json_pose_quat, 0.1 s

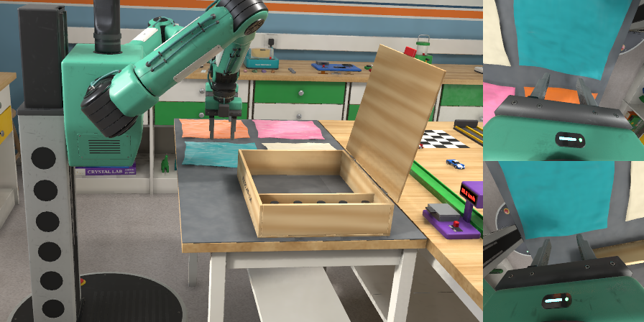R 392 72 101, 1 9 -100, 100 -7 0, 53. L 412 291 100, -1 -8 -100, -100 8 0, 55. Base. Camera 175 -1674 628, 15 93 -33, 99 -14 5
{"right": {"position": [0.392, 0.072, 0.101], "rotation": [0.031, -0.732, -0.680, -0.033], "gripper": 0.053}, "left": {"position": [0.412, 0.291, 0.100], "rotation": [0.031, 0.679, -0.733, 0.028], "gripper": 0.055}, "base": [0.000, 0.000, 0.000]}

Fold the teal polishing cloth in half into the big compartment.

{"right": {"position": [0.391, 0.068, 0.067]}, "left": {"position": [0.410, 0.292, 0.064], "rotation": [0.031, 0.680, -0.732, 0.029]}}
